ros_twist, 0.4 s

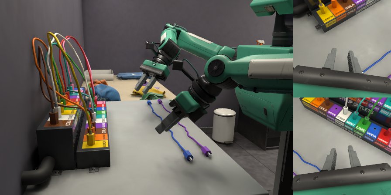R 583 -68 137, 61 36 -71, 63 -76 16, 29. L 574 267 102, 58 -34 -74, -64 -75 -16, 29. Base. Camera 727 880 335, -16 -96 -23, -99 17 0

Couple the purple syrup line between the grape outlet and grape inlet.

right_twist: {linear: {x: -0.124, y: -0.261, z: -0.060}, angular: {x: -0.61, y: 0.37, z: 0.36}}
right_gripper: {position: 0.029}
left_twist: {linear: {x: -0.123, y: -0.032, z: -0.020}, angular: {x: 0.58, y: 0.37, z: -0.35}}
left_gripper: {position: 0.029}
cmd_vel: {linear: {x: 0.000, y: 0.000}, angular: {z: 0.000}}
